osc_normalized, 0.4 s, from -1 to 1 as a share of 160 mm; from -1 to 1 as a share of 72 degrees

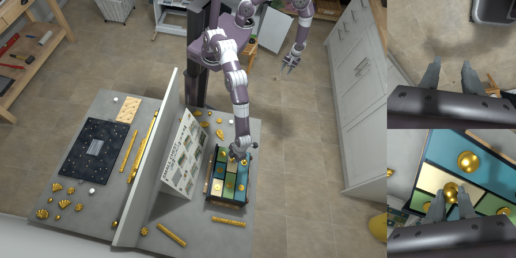R 450 -528 133, 0 -1 -100, 86 -51 1, 26. L 422 248 150, 0 0 -100, -99 10 0, 41. Base. Camera 492 -1040 1255, -26 42 -87, 82 57 3

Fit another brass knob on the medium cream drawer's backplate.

[0.000, 0.000, -0.002, 0.005, -0.006, -0.657, 1.00, 0.000, 0.000, 0.000, 0.000, 0.000, 0.000, 0.12, 0.000, 0.000, 0.000]
